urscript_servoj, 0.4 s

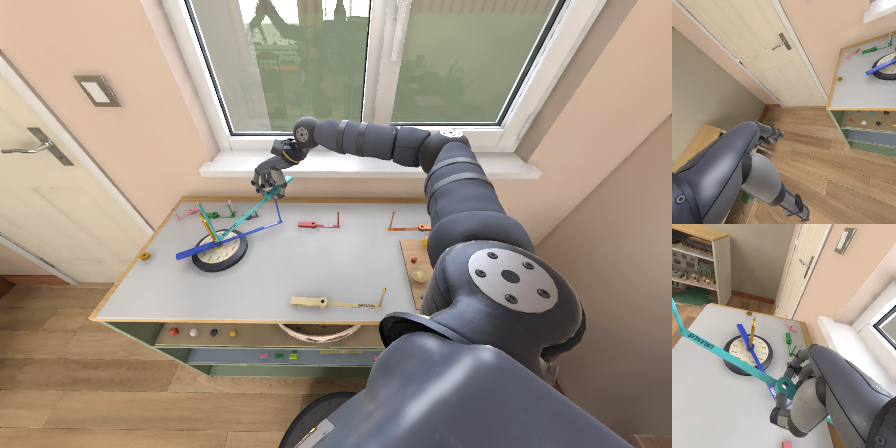R joints 85 61 -87 86 104 -49 3, 607 -281 187, -10 29 -95, 93 37 2, 11, tips 18 28 107, 18 64 108, 6 45 63, -10 43 56, -22 42 51. L joints 29 90 7 120 90 -90 30, 414 400 372, 0 0 -100, -100 0 0, 96, tips 15 12 123, 21 -106 124, 4 -106 125, -13 -107 122, -28 -104 102. Torso joints 691. Base. Head -45 46. Camera 107 -57 603, 49 -49 -72, -71 -71 0
servoj([1.4815, 1.0659, -1.5196, 1.5072, 1.8128, -0.8639, 0.0535]) # right
rq_move(225) # right
set_thumb([0.018, 0.028, 0.107]) # right
set_index([0.018, 0.064, 0.108]) # right
set_middle([0.006, 0.045, 0.063]) # right
set_ring([-0.010, 0.043, 0.056]) # right
set_little([-0.022, 0.042, 0.051]) # right
servoj([0.5115, 1.5689, 0.1232, 2.1011, 1.5631, -1.5621, 0.5303]) # left
rq_move(0) # left
set_thumb([0.015, 0.012, 0.123]) # left
set_index([0.021, -0.106, 0.124]) # left
set_middle([0.004, -0.106, 0.125]) # left
set_ring([-0.013, -0.107, 0.122]) # left
set_little([-0.028, -0.104, 0.102]) # left
set_torso([0.691])
set_base([0.000, 0.000, 0.0000])
set_head([-0.7854, 0.8010])

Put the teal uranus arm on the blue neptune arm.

servoj([1.4946, 0.7576, -1.4842, 1.2392, 1.9060, -0.9581, -0.1392]) # right
rq_move(255) # right
set_thumb([0.018, 0.036, 0.103]) # right
set_index([0.020, 0.054, 0.104]) # right
set_ring([-0.011, 0.043, 0.055]) # right
set_little([-0.022, 0.042, 0.050]) # right
servoj([0.5142, 1.5354, 0.1362, 2.1044, 1.5433, -1.5925, 0.5293]) # left
set_torso([0.693])
